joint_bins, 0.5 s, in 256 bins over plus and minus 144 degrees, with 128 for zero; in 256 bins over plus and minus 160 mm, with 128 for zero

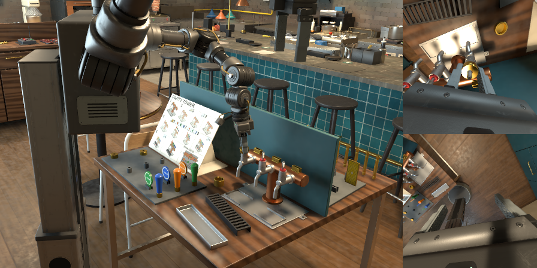R joints -21 147 45 103 -83 51 139, 436 -340 690, 0 0 -100, 0 -100 0, 110. L joints 82 37 -110 100 -61 -18 146, 527 271 211, 17 -1 -99, 8 100 0, 35. Torso joints 936. Base. Camera 140 -1113 817, 14 92 -36, 99 -15 2

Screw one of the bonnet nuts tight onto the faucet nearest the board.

128 128 128 128 128 128 128 255 129 124 127 120 124 138 126 60 129 128 128 128
